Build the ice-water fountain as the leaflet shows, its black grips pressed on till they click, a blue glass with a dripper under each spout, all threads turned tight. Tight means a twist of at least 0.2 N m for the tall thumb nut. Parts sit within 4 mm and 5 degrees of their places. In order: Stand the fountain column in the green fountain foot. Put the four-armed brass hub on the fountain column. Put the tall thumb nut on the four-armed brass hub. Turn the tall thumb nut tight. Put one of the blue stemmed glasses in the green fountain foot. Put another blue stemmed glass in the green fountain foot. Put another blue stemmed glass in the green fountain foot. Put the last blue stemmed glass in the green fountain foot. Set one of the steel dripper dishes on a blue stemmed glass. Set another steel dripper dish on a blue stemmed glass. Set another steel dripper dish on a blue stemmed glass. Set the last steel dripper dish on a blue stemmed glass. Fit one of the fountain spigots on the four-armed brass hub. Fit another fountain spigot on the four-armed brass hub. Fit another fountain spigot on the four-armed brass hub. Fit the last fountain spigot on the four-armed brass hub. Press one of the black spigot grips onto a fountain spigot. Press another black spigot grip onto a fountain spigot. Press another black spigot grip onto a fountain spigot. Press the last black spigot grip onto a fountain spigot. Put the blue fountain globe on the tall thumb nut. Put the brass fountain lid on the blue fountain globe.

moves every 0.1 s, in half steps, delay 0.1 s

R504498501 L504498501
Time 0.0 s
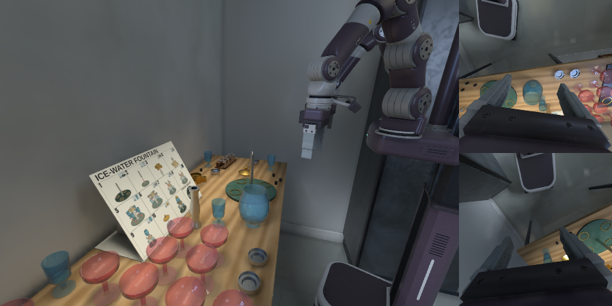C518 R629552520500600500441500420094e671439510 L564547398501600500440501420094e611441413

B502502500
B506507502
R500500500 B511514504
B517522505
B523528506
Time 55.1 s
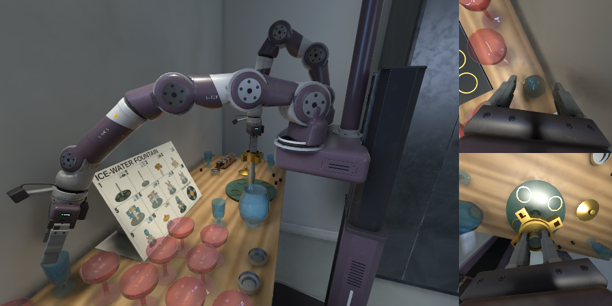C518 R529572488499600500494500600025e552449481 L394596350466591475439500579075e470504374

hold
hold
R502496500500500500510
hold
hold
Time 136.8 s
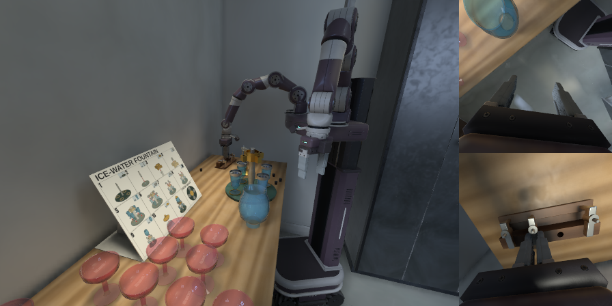C518 R497615593500600500460500408011e532499585 L570570408500600500589500545073e589451437

R502480500
R502462500
R510448494
R518442484499502498500
R537444466499506498500
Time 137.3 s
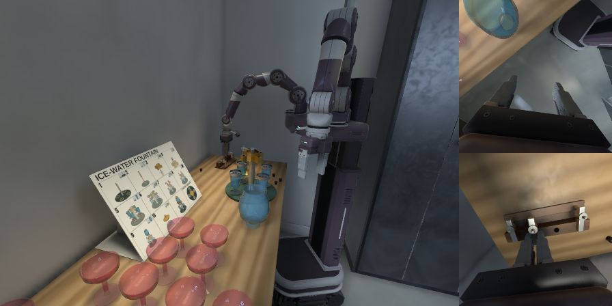C518 R498607592500600500460500408011e533492584 L570570408500600500589500545073e589451437

R554448448500508500500
R565448432500512500500
R569448423499514498500
R568450418499516498500
R564452417499516498500
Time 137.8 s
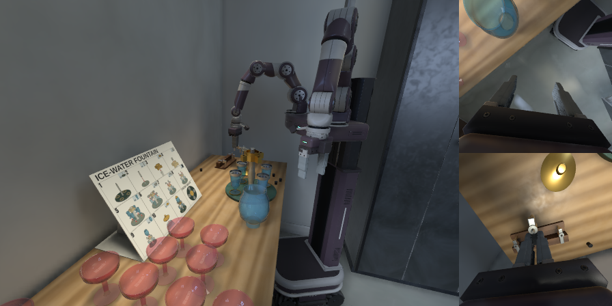C518 R513593575499600501450500413011e542474574 L570570408500600500589500545073e589451437

R563454415499518498500
R561456412499518498500
R558456409499520498500
R554458408497520497500
R551460406496520499500
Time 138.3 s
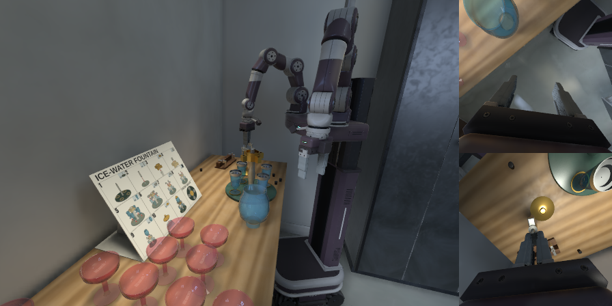C518 R529580550500600501436500424011e554460558 L570570408500600500589500545073e589451437

R549460403498520500500
R545462402499520498500
R540464399497520497500
R537468396496518499500
R533472395498518500500
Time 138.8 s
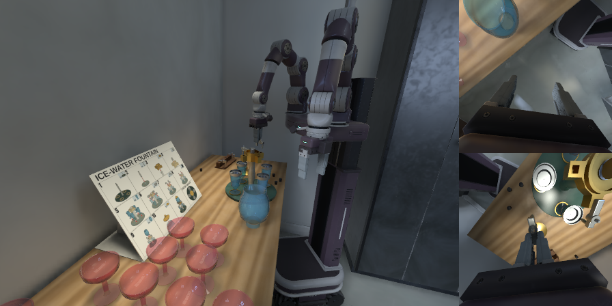C518 R541570523500600500422500437011e568453544 L570570408500600500589500545073e589451437

R527474393499518498500
R524478390497516497500
R518486395496512499500
R510492403498510500500
R500498418498508500500
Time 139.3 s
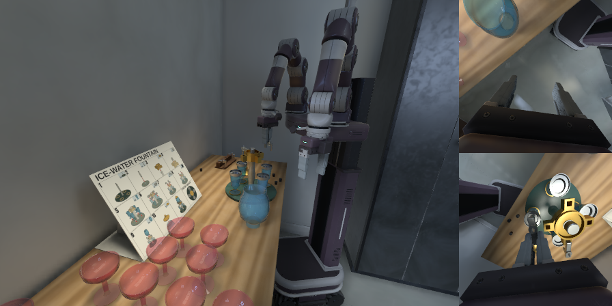C518 R547565494500600500414500449011e574454531 L570570408500600500589500545073e589451437

R492504432498506501500
R485508453498504501500
R482510473
R488506489
hold
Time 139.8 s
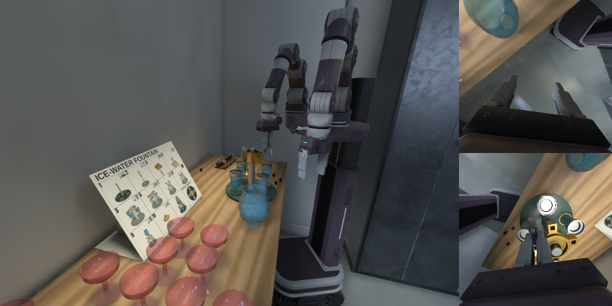C518 R544566480500600500412500452011e572461522 L570570408500600500589500545073e589451437

hold
hold
R489502493
R475504485
R469504484
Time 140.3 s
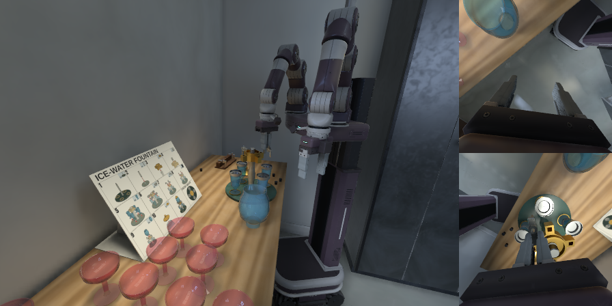C518 R542567478500600499412500452011e571462521 L570570408500600500589500545073e589451437

R470504486
R480506491
R487510493
R495514497
R500520502
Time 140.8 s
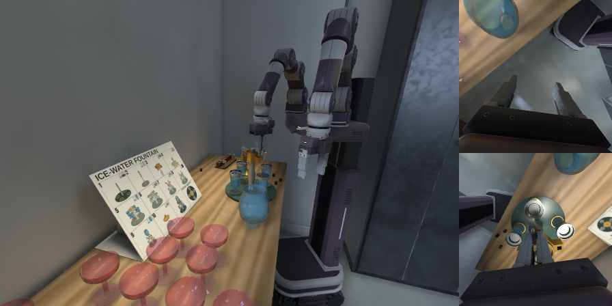C518 R536570475500600500412500452011e567467518 L570570408500600500589500545073e589451437

R501524502
R502526500
R502514500
hold
hold
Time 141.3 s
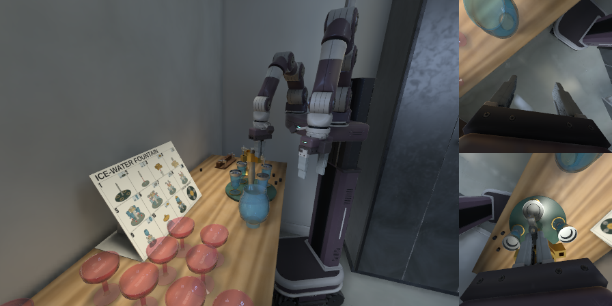C518 R535575475500600500412500452011e566470516 L570570408500600500589500545073e589451437

R501502502
R501504502
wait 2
R502504500500500500523
hold
R501502502
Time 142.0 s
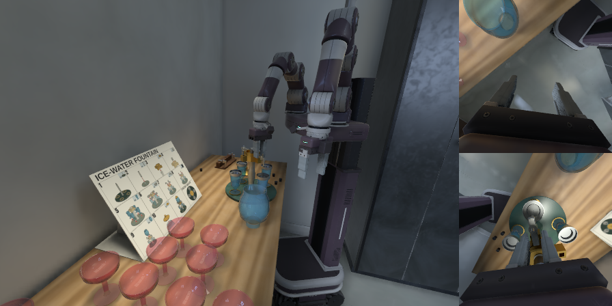C518 R535576475500600500412500452034e565471516 L570570408500600500589500545073e589451437

hold
R503486505
R503468503
R501452513500492500500
R501444529500480500500
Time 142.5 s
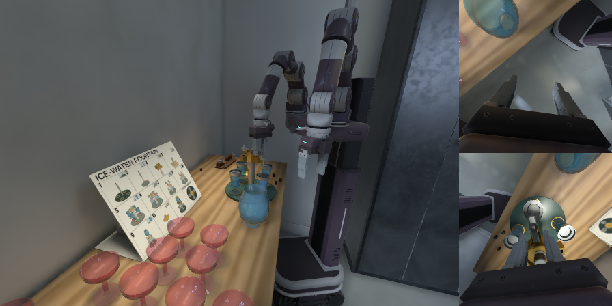C518 R535571475500600499413499451034e566469517 L570570408500600500589500545073e589451437

R496450557500462498500
R491468586500438498500
R487486602500422500500
R483500601500416500500
R478508595502412500500
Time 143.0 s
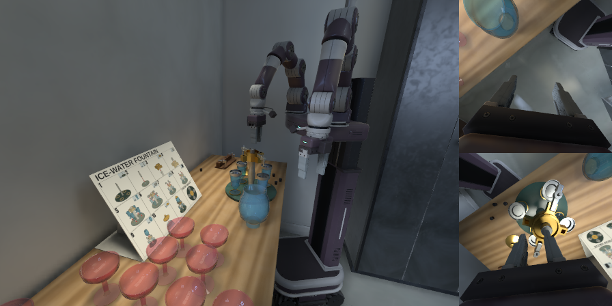C518 R533563494500600498449499414034e567457530 L570570408500600500589500545073e589451437

R477512589502410500500
R475514582502410500500
R474516580502412500500
R472518578500412500500
R471520573500412500500
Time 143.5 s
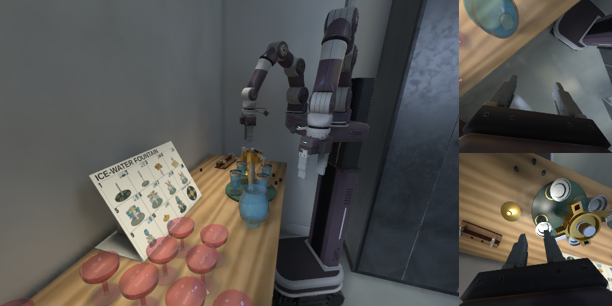C518 R525567517501600499530499405034e562455541 L570570408500600500589500545073e589451437

R470522571502412500500
R468522568501410502500
R466524568500410502500
R464526567500412502500
R463528565501412502500
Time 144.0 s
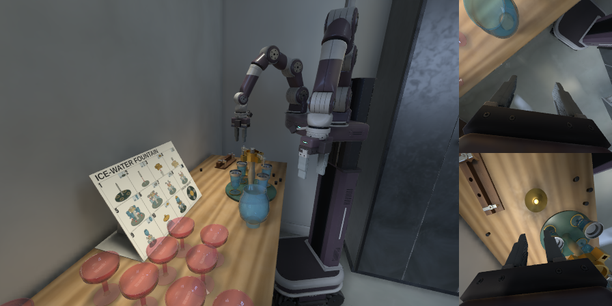C518 R516573535501600499591499459034e554459549 L570570408500600500589500545073e589451437

R459530564501412502500
R457532565500412500500
R455536565500410502500
R450540566500410502500
R446546567500412502500
